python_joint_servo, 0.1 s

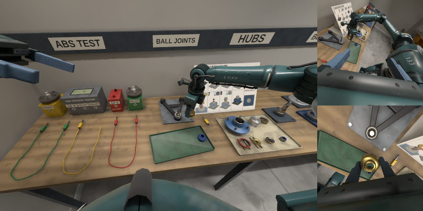R joints 96 41 -108 89 -84 77 -1, 508 -219 123, -2 1 -100, 73 -68 -2, 51. L joints 55 52 -10 113 -50 89 -8, 354 173 438, -5 -91 -40, -95 -8 30, 110. Torso joints 442. Base. Camera 113 -10 537, 74 -9 -66, -12 -99 0
right.servo_j([1.681, 0.719, -1.877, 1.550, -1.461, 1.342, -0.016])
right.gripper.move(0.051)
left.servo_j([0.956, 0.906, -0.176, 1.968, -0.873, 1.550, -0.142])
left.gripper.move(0.110)
torso.move(0.442)
base.move(0.000, 0.000, 0.000)

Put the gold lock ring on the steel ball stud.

right.servo_j([1.672, 0.634, -1.875, 1.380, -1.431, 1.348, -0.285])
right.gripper.move(0.042)
left.servo_j([0.962, 0.905, -0.177, 1.967, -0.872, 1.550, -0.139])
torso.move(0.440)
